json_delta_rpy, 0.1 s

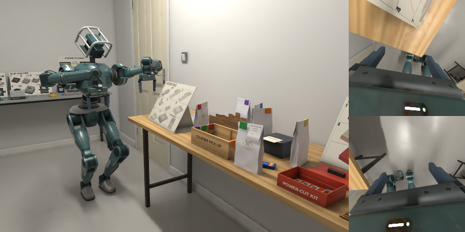R 493 -177 133, 0 0 -100, 0 -100 0, 110. L 450 221 198, 0 0 -100, 0 -100 0, 110. Base. Camera 2007 -834 435, -75 63 -22, 64 77 0

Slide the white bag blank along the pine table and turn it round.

{"base": {"forward": -7.7, "left": 16.3, "turn_left": -0.6}}
